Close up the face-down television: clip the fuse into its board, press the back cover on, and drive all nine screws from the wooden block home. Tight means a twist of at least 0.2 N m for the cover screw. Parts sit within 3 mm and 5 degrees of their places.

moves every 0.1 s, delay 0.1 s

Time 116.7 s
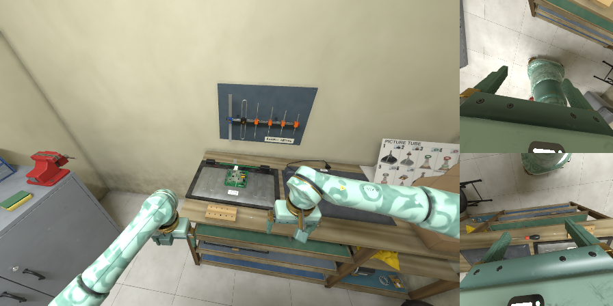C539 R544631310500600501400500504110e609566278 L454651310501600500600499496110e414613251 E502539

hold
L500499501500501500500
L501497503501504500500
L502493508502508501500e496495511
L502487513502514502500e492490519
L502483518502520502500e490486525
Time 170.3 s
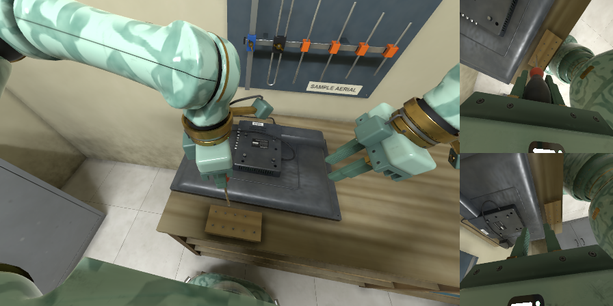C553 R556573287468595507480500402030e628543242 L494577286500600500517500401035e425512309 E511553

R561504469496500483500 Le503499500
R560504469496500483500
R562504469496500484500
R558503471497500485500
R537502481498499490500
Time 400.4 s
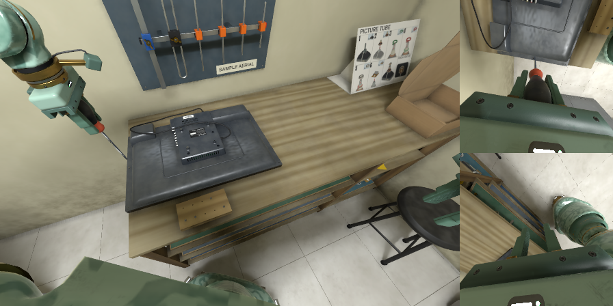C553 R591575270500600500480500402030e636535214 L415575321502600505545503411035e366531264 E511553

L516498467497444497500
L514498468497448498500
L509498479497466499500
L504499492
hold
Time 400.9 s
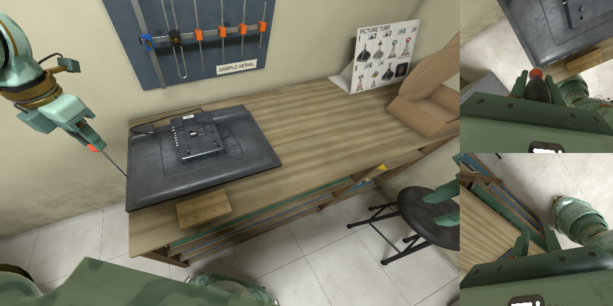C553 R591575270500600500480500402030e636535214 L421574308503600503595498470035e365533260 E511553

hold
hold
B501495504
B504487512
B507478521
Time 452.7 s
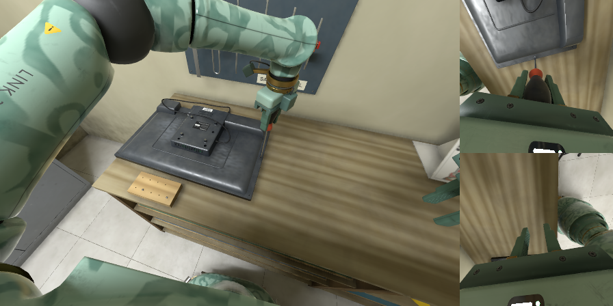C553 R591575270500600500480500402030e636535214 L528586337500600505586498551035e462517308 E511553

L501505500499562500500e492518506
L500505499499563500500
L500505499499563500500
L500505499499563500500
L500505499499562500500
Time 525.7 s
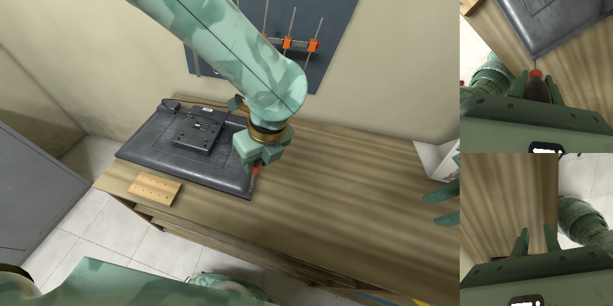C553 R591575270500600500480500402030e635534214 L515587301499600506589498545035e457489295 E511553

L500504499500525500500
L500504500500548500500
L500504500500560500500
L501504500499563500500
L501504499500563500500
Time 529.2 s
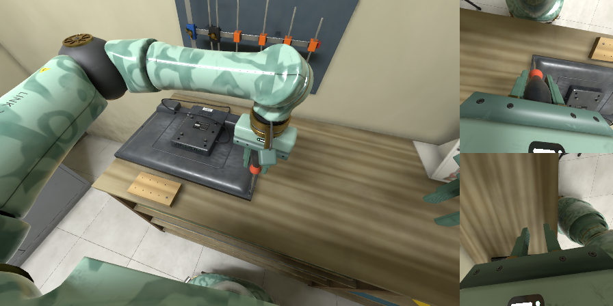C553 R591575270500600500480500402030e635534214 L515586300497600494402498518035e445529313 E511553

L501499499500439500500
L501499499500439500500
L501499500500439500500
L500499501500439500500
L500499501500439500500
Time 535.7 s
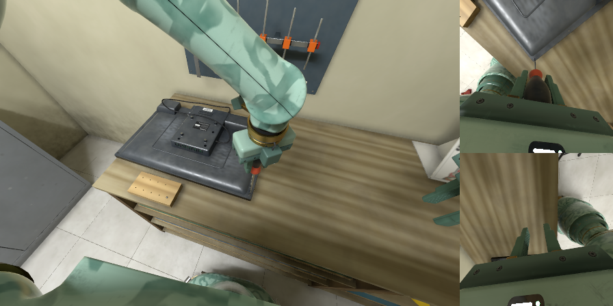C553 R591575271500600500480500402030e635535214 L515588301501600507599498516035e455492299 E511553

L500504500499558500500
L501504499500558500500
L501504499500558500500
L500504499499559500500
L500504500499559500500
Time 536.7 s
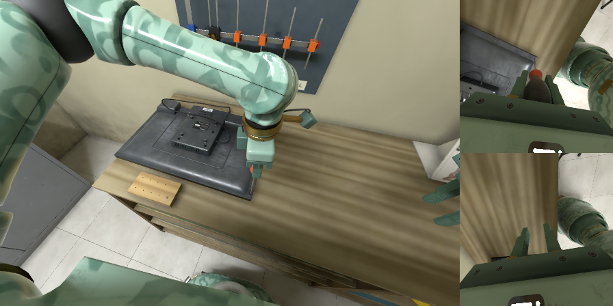C553 R592575270500600500480500402030e636535214 L516587300505600496468498405035e442519312 E511553

L499504499499559500500
L499504499499558500500
L498504499499559500500
L498504499500558500500
L498504499499558500500
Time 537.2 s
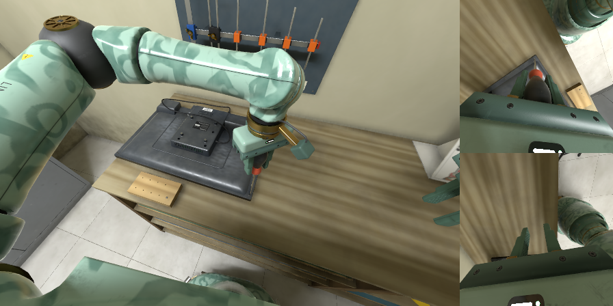C553 R591575270500600500480500402030e635534214 L515587300499600494402498480035e444529313 E511553

L498504500499558500500
L498504500499559500500
L498504500499558500500
L499504500499558500500
L499504501499558500500
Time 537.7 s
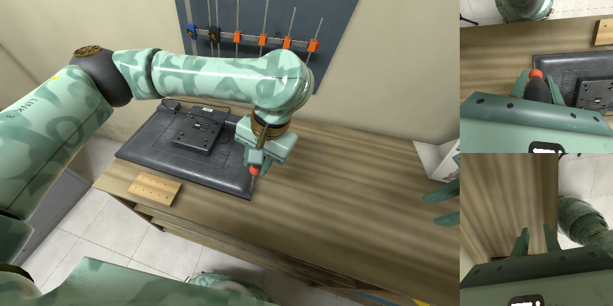C553 R591575270500600500480500402030e635534214 L515587300494600498432497573035e447538313 E511553

L499504501499558500500
L499504501500559500500e503529497
L500503501500555500500
L500500501500536500500
L500496500500511500500
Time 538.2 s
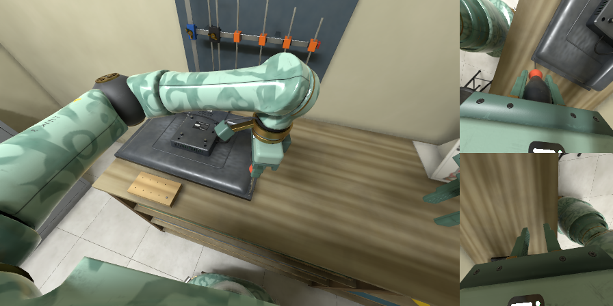C553 R591575270500600500480500402030e635534214 L515587301494600504516497599035e449548312 E511553

L499495499500479500500
L499497498500454500500
L500499498500442499500
L500499499500440499500e496480501
L500498498500440500500
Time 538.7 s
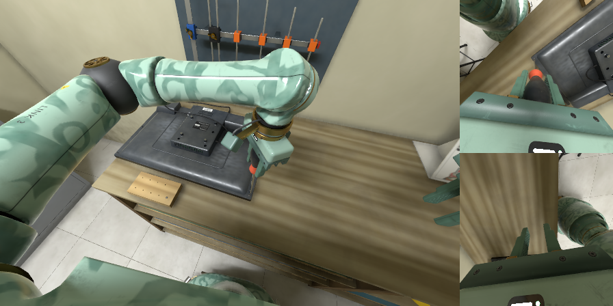C553 R591575270500600500480500402030e635534214 L515587300494600498445498584035e447539313 E511553

L500499498500440500500
L501499498500440500500
L501499499500439500500
L501499499500440500500
L501499499500440500500
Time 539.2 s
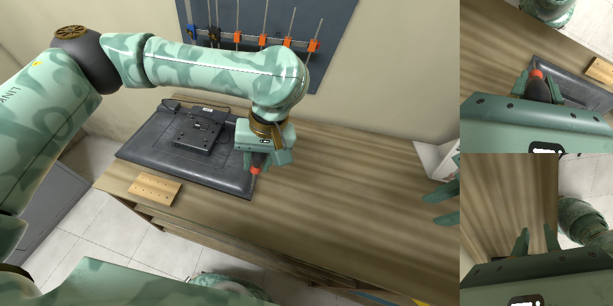C553 R592576271500600500480500402030e635535214 L515587300499600493401498490035e444528313 E511553

L501499500500440500500
L501499500500440500500
L501499500500440500500
L500499500500444500500
L500499500500465500500
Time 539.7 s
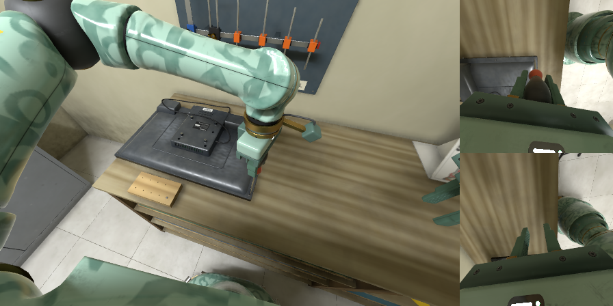C553 R592575271500600500480500402030e635534214 L516587300505600496462498408035e442517311 E511553

L500500500500486500500
L500502500
L500503500
hold
hold
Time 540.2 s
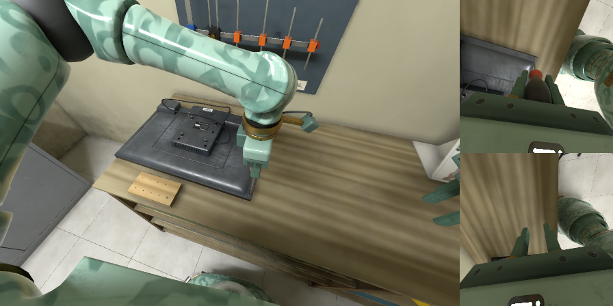C553 R592575271500600500480500402030e636535214 L516588300506600496473498404035e443516311 E511553

L499502499
L499504499500504500500
L499504499500522500500
L499505499500542500500
L499505499499553500500
L499505499499555500500
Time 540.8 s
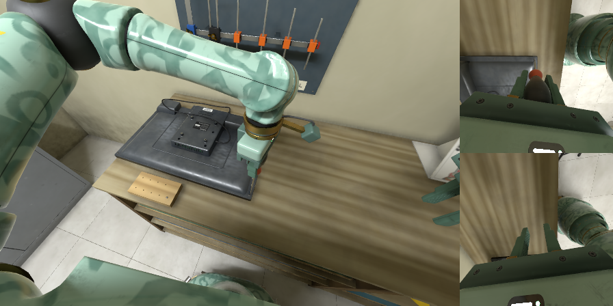C553 R592576271500600500480500402030e636535214 L516588300503600494432498427035e443521312 E511553

L498505499500556500500
L498505499500557500500
L498505500499556500500
L499505501499552500500
L499505500500534500500
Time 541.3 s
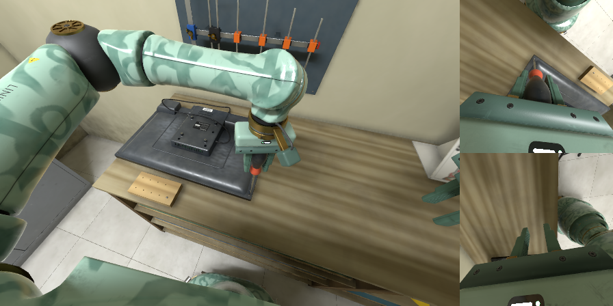C553 R592576271500600500480500402030e636535214 L515588300496600494401497513035e445530313 E511553

L499505499500515500500
hold
hold
L496484500
L489465500500499500500
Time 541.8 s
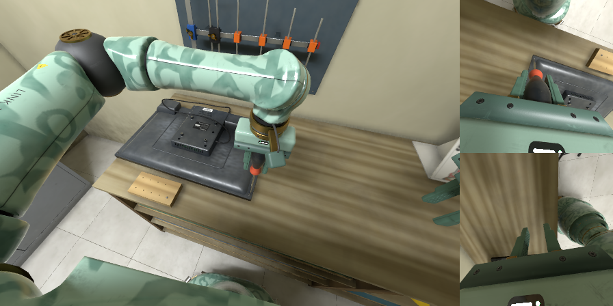C553 R591576270500600500480500402030e635535214 L514586300496600494403497525035e445530313 E511553

L471464501500482500500
L452478501500463500500e447478495
L441490502499454500500e435483490
L439496502499453500500e434487484
L437497502499451501500
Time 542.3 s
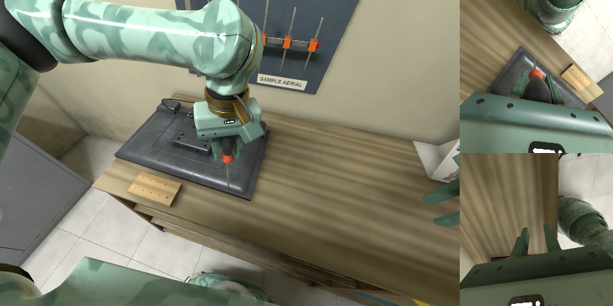C553 R591575270500600500480500402030e636534214 L491575301501600493406499467035e418518309 E511553

L437497502499451501500
L437497502500451501500
L438498502500452501500
L438497503499452501500
L441497503499455501500
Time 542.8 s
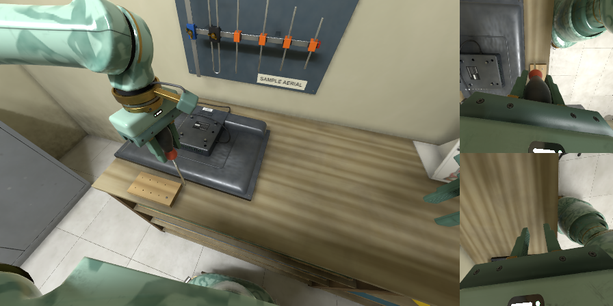C553 R591575270500600500480500402030e636534214 L459574303506600496465498407035e385518289 E511553

L462499501499471501500
L485500500500488501500
hold
hold
B499500500
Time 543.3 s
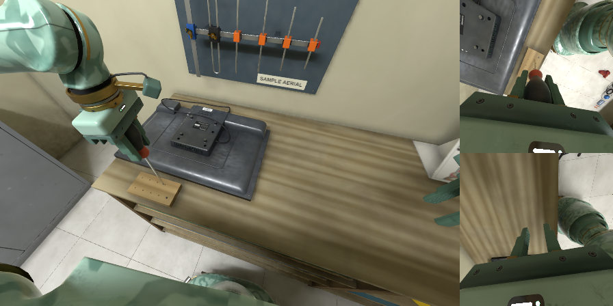C553 R591575270500600500480500402030e635534214 L449574303506600497490498401035e377520281 E511553

B493500499
B484500498
B482499498
B489499498
hold
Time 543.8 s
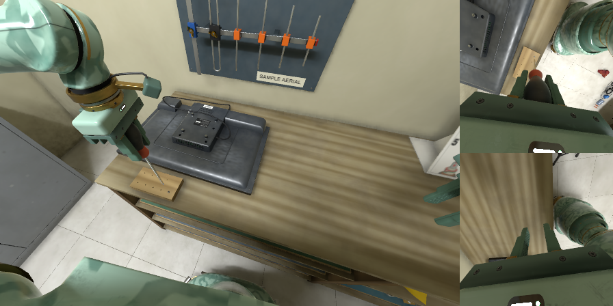C553 R592575271500600501480501402030e636535215 L450574304506600498490498400035e378520282 E511553

hold
hold
hold
hold
hold
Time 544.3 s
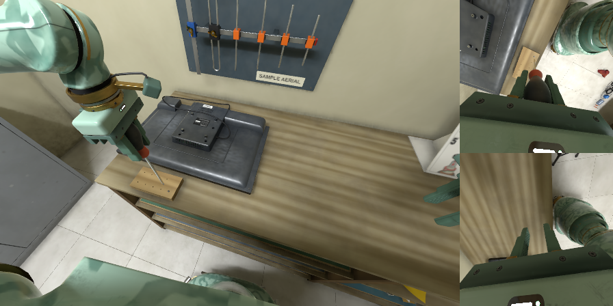C553 R591575270500600500480500402030e636534214 L449574303506600497490498401035e377520281 E511553

hold
hold
L500511499
L500522499
L500524499
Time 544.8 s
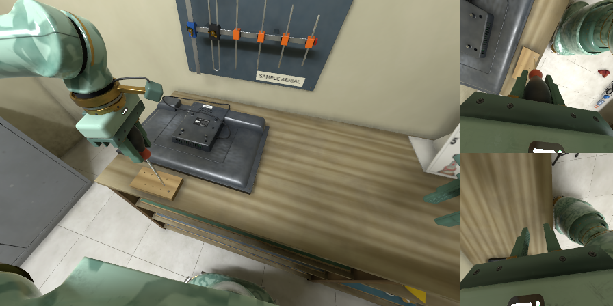C553 R591575270500600500480500402030e635534214 L449578303506600497490498401035e377522282 E511553

L500518500
L500512499
L500508499
L500505499
L500503500
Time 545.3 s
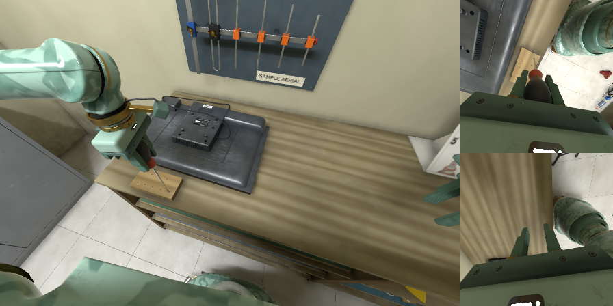C553 R591575270500600500480500402030e636534214 L450585303506600497490498401035e377525282 E511553

L500501500
L500499500
L500491500
L498480501
L490467509
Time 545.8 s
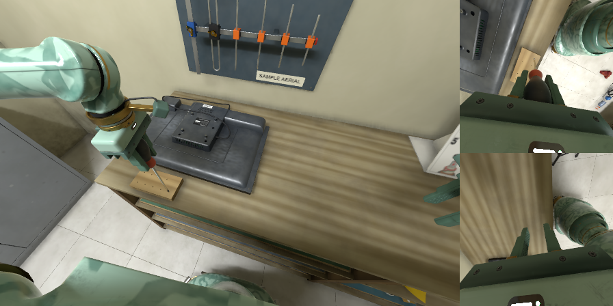C553 R591575270500600500480500402030e636534214 L449582303506600497490498401035e377524282 E511553

L482461516
L486472513
L494489505
hold
hold
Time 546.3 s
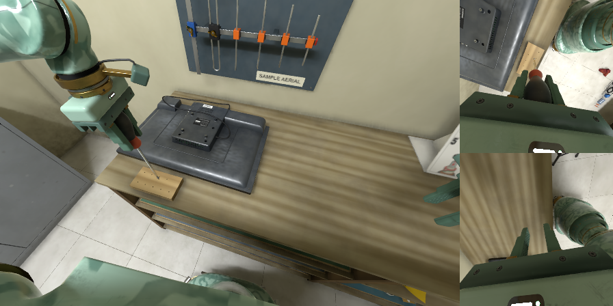C553 R591575270500600500480500402030e635534214 L444571308506600497490498401035e375521279 E511553

hold
hold
B501498496
B503492484
B506484468
B509476452
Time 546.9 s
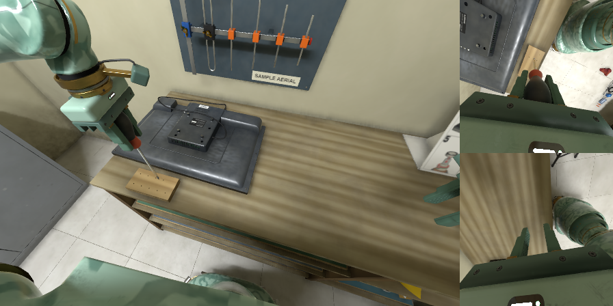C553 R592575270500600500480500402030e636534214 L445571308507600497490498401035e376522279 E511553

B512469439
B513465431
B513464430
B512465431
B511469439
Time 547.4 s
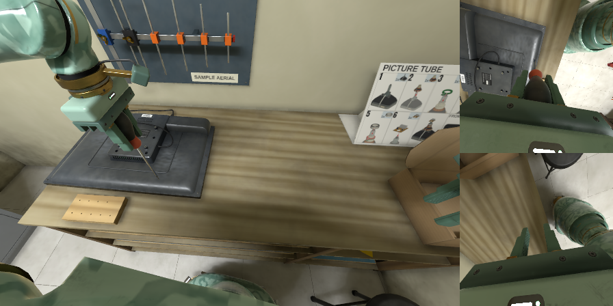C553 R591575270500600500480500402030e635534214 L444571308506600497490498401035e375521279 E511553

B509475450
B506483467
B503492484
hold
hold
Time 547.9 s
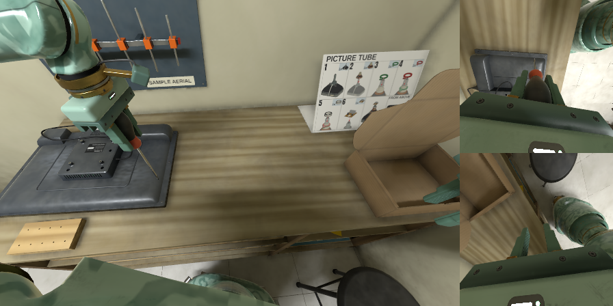C553 R591575270500600500480500402030e635534214 L444571308506600497490498401035e375521279 E511553

hold
hold
hold
hold
L498501518500476500500
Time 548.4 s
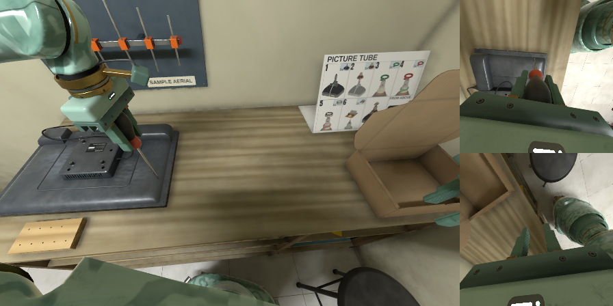C553 R591575270500600500480500402030e636534214 L444571308506600497490498401035e375522279 E511553

L498502537500452500500
L498503547500441500500
L497502546501441500500
L496502546501440500500e515489514
L496502546501440500500e518485515
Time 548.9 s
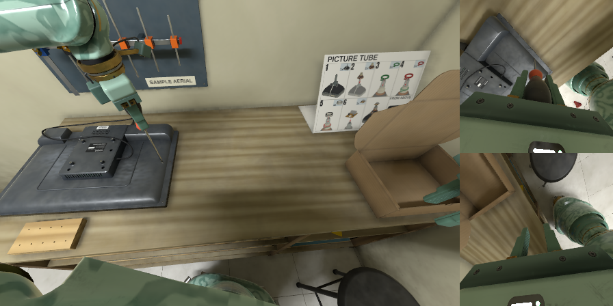C553 R591575270500600500480500402030e636534214 L443573330506600503576497436035e381518285 E511553

L496502546501440501500
L496501545501440501500
L495502545501440500500
L495503545502441500500
L495503545502440501500e530498521
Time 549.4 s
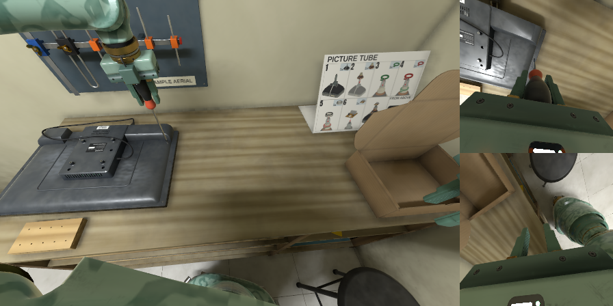C553 R591575270500600500480500402030e636534214 L441574353500600506593498537035e394512295 E511553

L496504542501440501500e531505522
Re500499500 L497505537501440500500e530512522
L497507530501441500500e528511518
L498508519501443500500
L499508510501448501500
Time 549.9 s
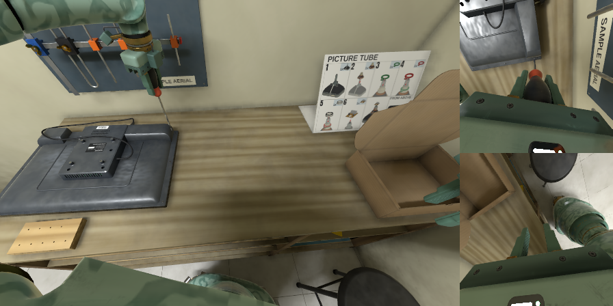C553 R591575270500600500480500402030e636534214 L440578370494600502514498599035e409515305 E511553

L499505503501468501500
L499501500501488500500
hold
hold
L501499500500500500500
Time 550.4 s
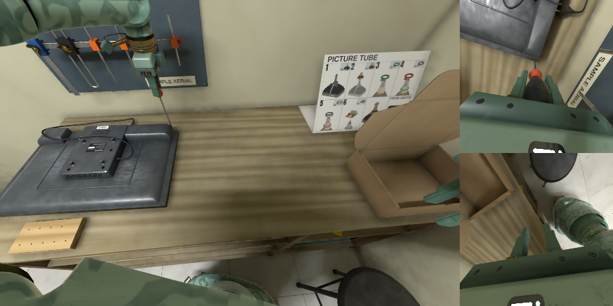C553 R591575270500600500480500402030e636534214 L439579371493600502485497599035e412515306 E511553

hold
L502502499
L505506499
L506508499
L503507500
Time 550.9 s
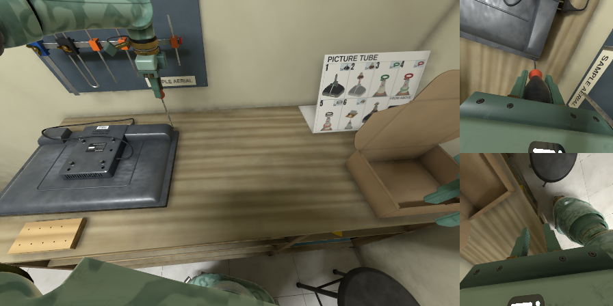C553 R591575270500600500480500402030e636534214 L441582371493600502485497599035e413516306 E511553

L501505500
L500504499
L500504499
L499504499
L499503500
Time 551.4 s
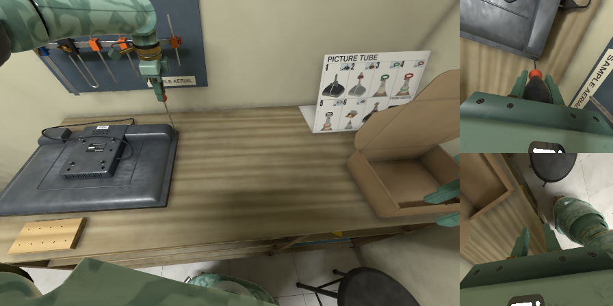C553 R591575270500600500480500402030e635534214 L441584371493600502485497599035e413517307 E511553

hold
hold
hold
L500498500
L500496499
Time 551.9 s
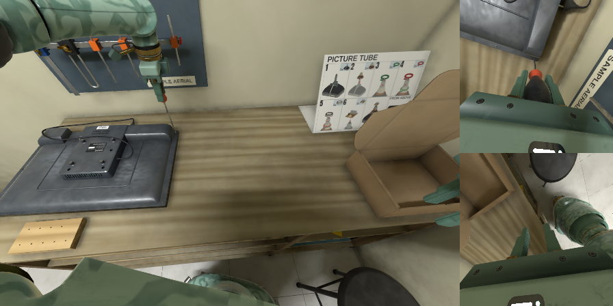C553 R591575270500600500480500402030e636534214 L441584371493600501485498599035e413517307 E511553

L500495499
hold
L500500500
L500502500
L500503500
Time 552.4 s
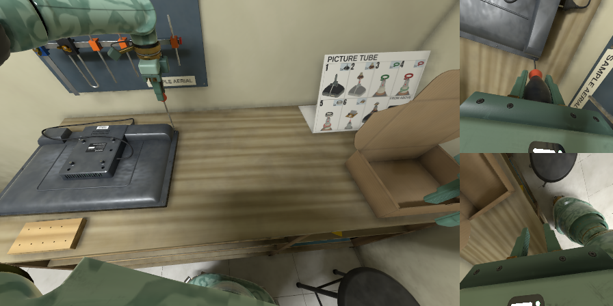C553 R591575270500600500480500402030e636534214 L441584371493600502485497599035e413517307 E511553

L500502499
L500501499
hold
hold
hold
